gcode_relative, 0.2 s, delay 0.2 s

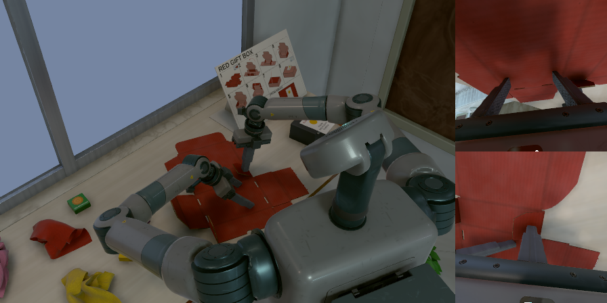R 712 -97 37, 0 16 -99, -1 -99 -16, 0. L 609 -46 19, 0 -64 -77, 100 0 0, 95. Base. Camera -373 413 1233, 68 -28 -68, -38 -93 0

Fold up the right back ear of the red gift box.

T1 G91 G1 X-0.6 Y0.3 Z22.4 A0.0 B0.0 C0.0 S0.4
T2 G91 G1 X0.0 Y0.0 Z0.0 A0.0 B0.0 C0.0 S95.8
